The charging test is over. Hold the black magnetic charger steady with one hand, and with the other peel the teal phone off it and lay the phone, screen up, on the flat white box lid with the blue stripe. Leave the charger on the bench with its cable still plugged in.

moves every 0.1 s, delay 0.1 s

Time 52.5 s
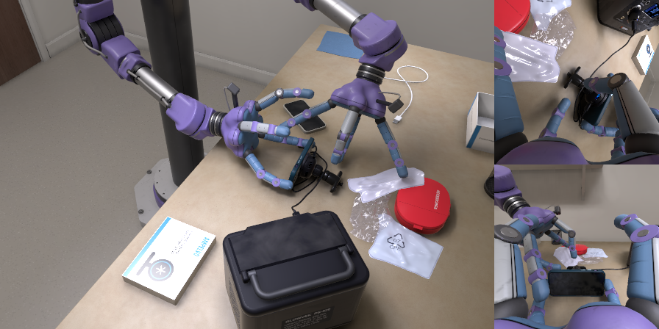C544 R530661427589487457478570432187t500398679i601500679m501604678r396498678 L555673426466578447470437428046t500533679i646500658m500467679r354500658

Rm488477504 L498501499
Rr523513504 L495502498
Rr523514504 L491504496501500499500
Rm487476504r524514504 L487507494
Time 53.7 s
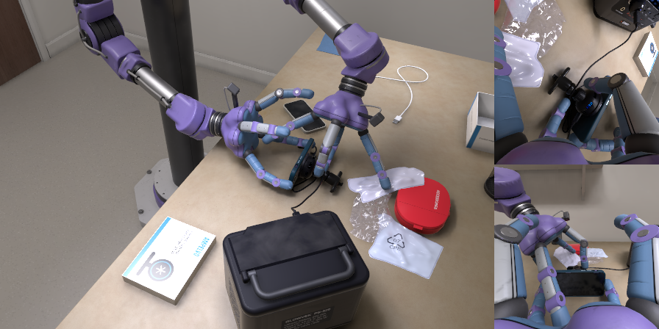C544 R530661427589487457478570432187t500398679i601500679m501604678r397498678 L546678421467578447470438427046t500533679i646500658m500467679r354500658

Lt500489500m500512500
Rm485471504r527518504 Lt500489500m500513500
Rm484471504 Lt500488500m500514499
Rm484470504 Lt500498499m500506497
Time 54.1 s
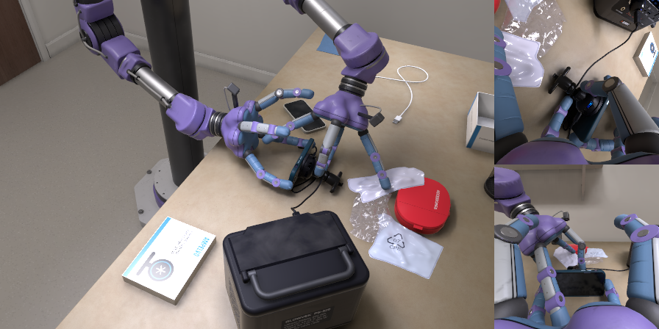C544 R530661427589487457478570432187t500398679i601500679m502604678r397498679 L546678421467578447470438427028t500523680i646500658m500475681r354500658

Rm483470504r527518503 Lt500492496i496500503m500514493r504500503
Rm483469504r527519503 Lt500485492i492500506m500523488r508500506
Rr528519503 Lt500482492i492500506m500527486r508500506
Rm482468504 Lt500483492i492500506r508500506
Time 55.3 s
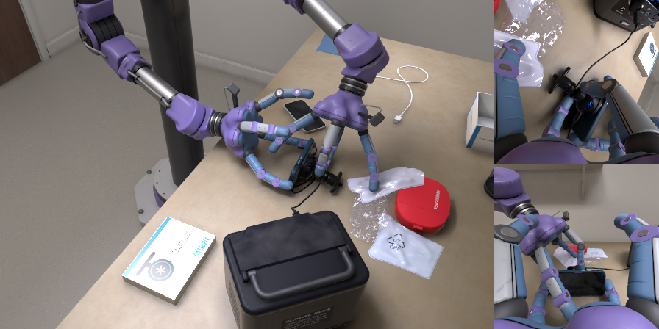C544 R530661427589487457478570432187t500398679i601500679m502604678r397499679 L546678421467578447470438427025t500521679i621500674m500476681r379500674

Rm479464503 Li496500503r504500503
Li496500502r504500502
Rm479463503r530523502
hold
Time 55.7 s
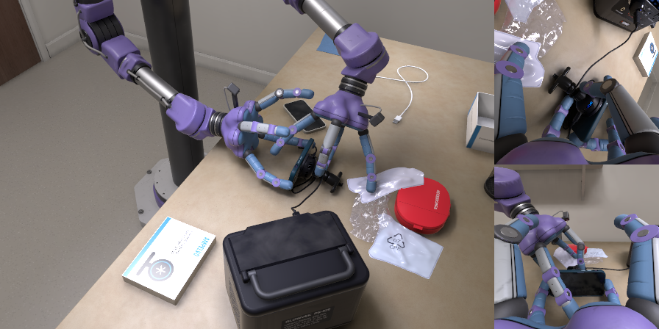C544 R530661427589487457478570432187t500398679i601500679m501604678r397499679 L546678421467578447470438427025t500521679i616500677m500476681r384500677

Rm478462503
Rr531523502
Rm478461503r531524502
hold
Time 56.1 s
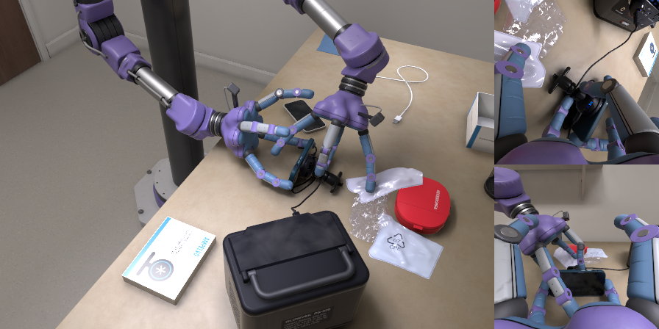C544 R530661427589487457478570432187t500398679i601500679m501604678r397499678 L546678421467578447470438427025t500521679i616500677m500476681r384500677

Rm477460503
Rm477460503r532524502
Rm477459502r532525501
Rm476459502
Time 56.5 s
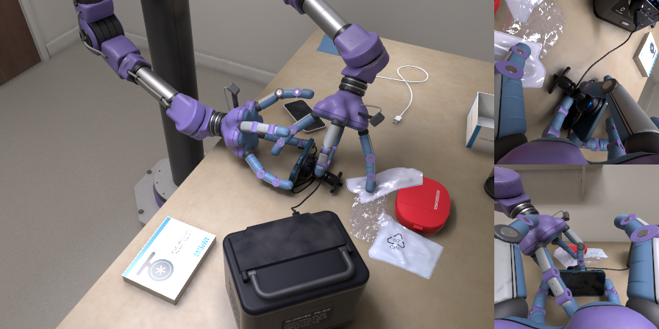C544 R530661427589487457478570432187t500398679i601500679m501604678r397499678 L546678421467578447470438427025t500521679i616500677m500476681r384500677

hold
R500500500m476458502r533525502
Rr533526502
Rm475458502r534526502
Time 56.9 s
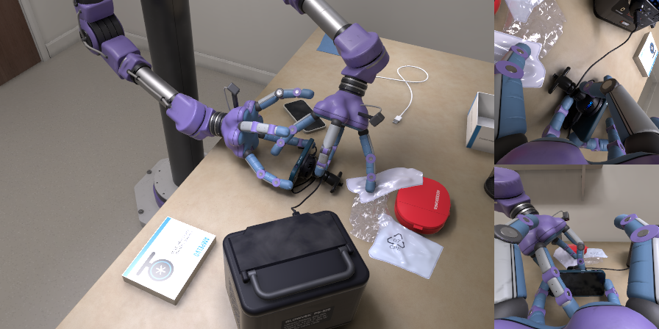C544 R530661427589487457478570432186t500398679i601500679m501604678r397499678 L546678421467578447470438427025t500521679i616500677m500476681r384500677

Rm475457501
hold
Rm475456501
Rm474456501r535527502
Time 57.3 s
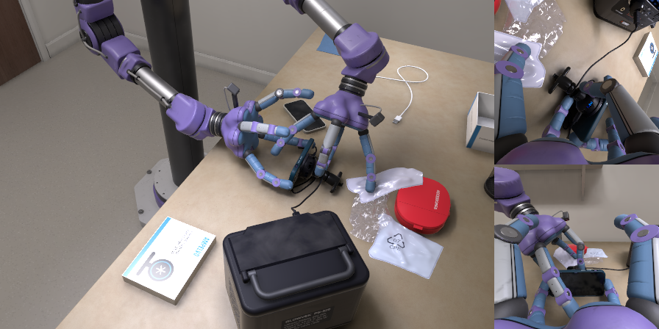C544 R530661427589487457478570432186t500398679i601500679m501603678r396499678 L546678421467578447470438427025t500521679i616500677m500476681r384500677

hold
hold
Rm473456501r536528502
hold
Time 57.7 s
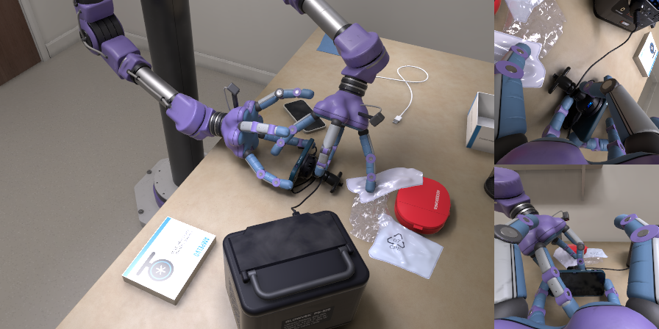C544 R530661427589487457478570432186t500398679i601500679m501603678r396499678 L546678421467578447470438427025t500521679i616500677m500476681r384500677

Rr537528502
Rm473456500r538528501
Rm472456500
Rm472455500
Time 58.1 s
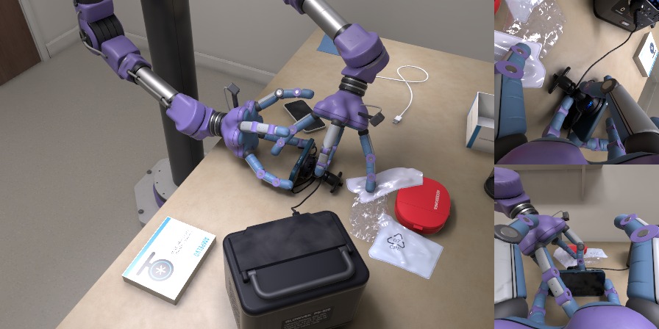C544 R530661427589487457478570432186t500398679i601500679m501603678r396499678 L546678421467578447470438427025t500521679i616500677m500476681r384500677

Rr539529501
hold
Rm471455500r540529501
hold
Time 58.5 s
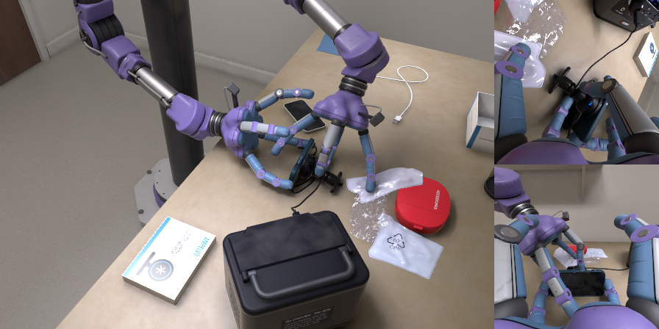C544 R530661427589487457478570432186t500398679i601500679m501603678r396499678 L546678421467578447470438427025t500521679i616500677m500476681r384500677

Rr541530501
Rm471454500
Rm470454500
Rr542530501
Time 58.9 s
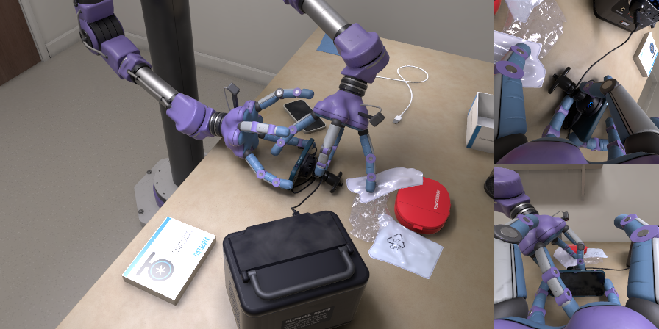C544 R530661427589487457478570432186t500398679i601500679m501603678r396499678 L546678421467578447470438427025t500521679i616500677m500476681r384500677

hold
Rr543531500
Rm469453500
hold
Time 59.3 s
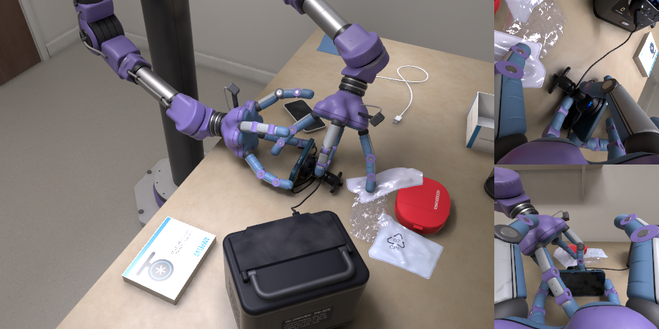C544 R530661427589487457478570432186t500398679i601500679m501603678r396499678 L546678421467578447470438427025t500521679i616500677m500476681r384500677

Rr544532500
hold
Rm468453499
Rr545532500
